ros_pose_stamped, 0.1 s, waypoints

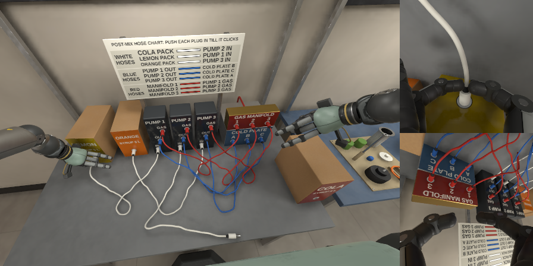R 491 -390 329, 54 38 -75, -57 82 0, 25, tips 0 -22 129, 23 102 129, 0 20 130, -23 103 129. L 608 453 44, 19 -21 -96, 10 98 -19, 4, tips 0 12 127, 23 -92 138, 0 -10 129, -23 -89 139. Base. Camera 131 -11 739, 66 -9 -74, -13 -99 0
right_pose: {position: {x: 0.4911, y: -0.3904, z: 0.3292}, orientation: {x: -0.281, y: 0.893, z: 0.106, w: 0.336}}
right_gripper: {position: 0.0251}
right_thumb: {thumb_x: 0.0000, thumb_y: -0.0223, thumb_z: 0.1287}
right_index: {index_x: 0.0230, index_y: 0.1023, index_z: 0.1292}
right_middle: {middle_x: 0.0000, middle_y: 0.0205, middle_z: 0.1304}
right_ring: {ring_x: -0.0230, ring_y: 0.1027, ring_z: 0.1292}
left_pose: {position: {x: 0.6083, y: 0.4532, z: 0.0440}, orientation: {x: 0.040, y: 0.989, z: -0.101, w: 0.099}}
left_gripper: {position: 0.0041}
left_thumb: {thumb_x: 0.0000, thumb_y: 0.0117, thumb_z: 0.1273}
left_index: {index_x: 0.0230, index_y: -0.0920, index_z: 0.1380}
left_middle: {middle_x: 0.0000, middle_y: -0.0101, middle_z: 0.1294}
left_ring: {ring_x: -0.0230, ring_y: -0.0890, ring_z: 0.1390}
base: {forward: 0.0000, left: 0.0000, turn_left: 0.000}

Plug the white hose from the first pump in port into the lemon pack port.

right_pose: {position: {x: 0.4910, y: -0.3900, z: 0.3294}, orientation: {x: -0.281, y: 0.893, z: 0.106, w: 0.336}}
right_gripper: {position: 0.0255}
right_thumb: {thumb_x: 0.0000, thumb_y: -0.0227, thumb_z: 0.1288}
right_index: {index_x: 0.0230, index_y: 0.1026, index_z: 0.1290}
right_middle: {middle_x: 0.0000, middle_y: 0.0212, middle_z: 0.1304}
right_ring: {ring_x: -0.0230, ring_y: 0.1029, ring_z: 0.1292}
left_pose: {position: {x: 0.6101, y: 0.4531, z: 0.0442}, orientation: {x: 0.040, y: 0.989, z: -0.102, w: 0.101}}
left_gripper: {position: 0.0241}
left_thumb: {thumb_x: 0.0000, thumb_y: 0.0234, thumb_z: 0.1303}
left_index: {index_x: 0.0230, index_y: -0.0998, index_z: 0.1319}
left_middle: {middle_x: 0.0000, middle_y: -0.0215, middle_z: 0.1308}
left_ring: {ring_x: -0.0230, ring_y: -0.1006, ring_z: 0.1307}
base: {forward: 0.0000, left: -0.0001, turn_left: 0.001}
